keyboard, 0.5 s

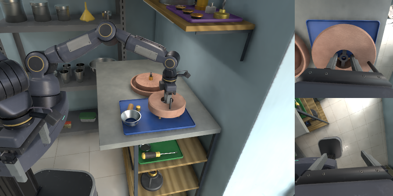R -275 422 341, 0 100 0, -5 0 -100, 110. L 119 575 829, 0 100 0, 13 0 -99, 41. Camera 653, 2 56 83, 100 -3 0

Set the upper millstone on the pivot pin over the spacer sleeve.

R> a1 w1 L> a19 r36 w68 q26 z15
